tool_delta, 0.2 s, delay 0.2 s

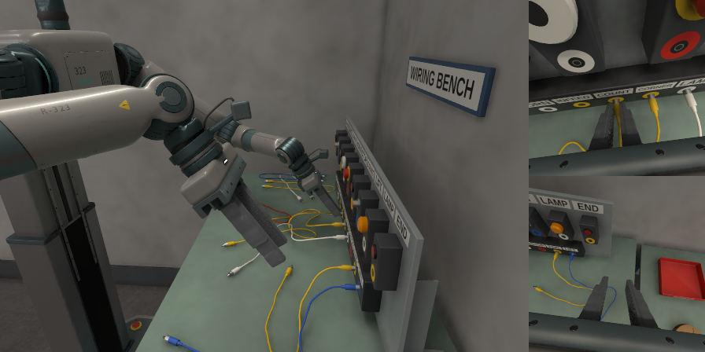R 8 287 407, 57 82 -6, -11 0 -99, 34. L 220 527 943, 58 81 -6, -11 0 -99, 12. Base. Camera 607, -1 38 92, 100 3 0

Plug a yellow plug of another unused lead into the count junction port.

R500500499500500500500 L500501499500501500488 B499500500
